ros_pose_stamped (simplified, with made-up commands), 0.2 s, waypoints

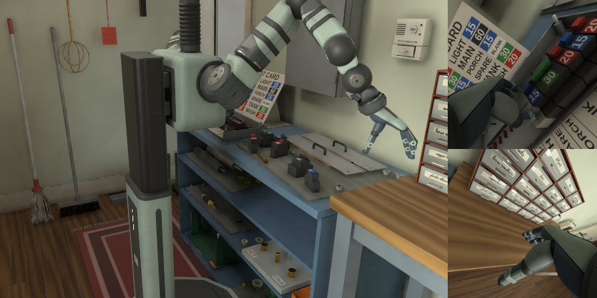R 341 -538 247, 0 0 -100, 77 -64 0, 81, tips 13 -10 103, 18 89 104, 3 90 105, -11 90 102. L 476 547 59, 1 1 -100, -100 8 -1, 24, tips 12 -14 104, 12 -63 105, 5 -38 53, -9 -36 47. Base. Camera -434 -1141 566, 44 83 -33, 89 -47 1
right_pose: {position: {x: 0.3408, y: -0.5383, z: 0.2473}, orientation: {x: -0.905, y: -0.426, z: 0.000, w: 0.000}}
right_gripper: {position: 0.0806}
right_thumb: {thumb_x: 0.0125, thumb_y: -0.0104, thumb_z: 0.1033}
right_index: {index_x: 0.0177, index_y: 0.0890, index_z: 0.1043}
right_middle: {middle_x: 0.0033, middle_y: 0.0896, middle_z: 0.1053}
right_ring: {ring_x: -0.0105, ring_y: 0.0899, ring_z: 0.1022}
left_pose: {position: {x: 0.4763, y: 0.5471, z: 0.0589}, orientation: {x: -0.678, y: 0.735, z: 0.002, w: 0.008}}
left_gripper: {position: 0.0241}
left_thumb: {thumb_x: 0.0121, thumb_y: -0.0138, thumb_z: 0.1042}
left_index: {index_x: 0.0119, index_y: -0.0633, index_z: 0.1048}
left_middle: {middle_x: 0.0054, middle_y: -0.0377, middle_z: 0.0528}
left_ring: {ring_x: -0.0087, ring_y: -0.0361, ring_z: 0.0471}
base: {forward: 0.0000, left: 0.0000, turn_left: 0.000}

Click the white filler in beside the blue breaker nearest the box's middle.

right_pose: {position: {x: 0.3423, y: -0.5372, z: 0.2476}, orientation: {x: -0.905, y: -0.426, z: 0.002, w: 0.000}}
left_pose: {position: {x: 0.4741, y: 0.5467, z: 0.0473}, orientation: {x: -0.679, y: 0.735, z: 0.003, w: 0.003}}
left_gripper: {position: 0.0089}
left_thumb: {thumb_x: 0.0169, thumb_y: -0.0546, thumb_z: 0.0872}
left_index: {index_x: 0.0188, index_y: -0.0241, index_z: 0.0867}
left_middle: {middle_x: 0.0054, middle_y: -0.0377, middle_z: 0.0527}
left_ring: {ring_x: -0.0087, ring_y: -0.0353, ring_z: 0.0478}
base: {forward: -0.0001, left: 0.0000, turn_left: 0.000}
